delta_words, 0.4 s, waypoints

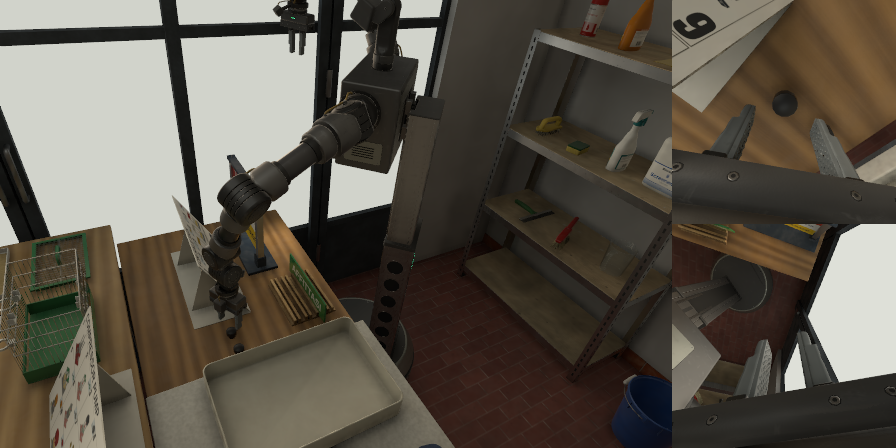R -106 418 1599, 0 100 0, -85 0 53, 29. L -256 1087 950, 0 100 0, 85 0 -52, 60. Base. Camera 1165, 4 59 81, 100 -7 0

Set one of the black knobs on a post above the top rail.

R right 0 L down 59 tipaway 0 B500500500
